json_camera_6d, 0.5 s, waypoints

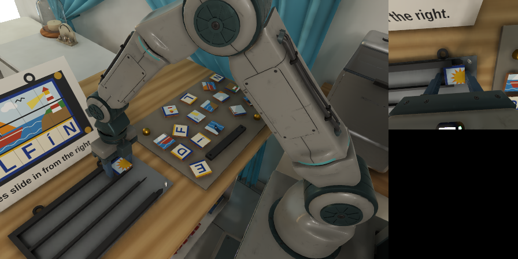R -209 99 742, -9 71 70, 59 -53 61, 57. Camera 626, 9 -71 -70
{"arm": {"position": [-0.209, 0.099, 0.742], "rotation": [-0.799, -0.471, 0.372, 0.594, -0.528, 0.607], "gripper": 0.057}}

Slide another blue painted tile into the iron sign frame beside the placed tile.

{"arm": {"position": [-0.217, 0.107, 0.734], "rotation": [-0.799, -0.471, 0.373, 0.594, -0.527, 0.608], "gripper": 0.057}}
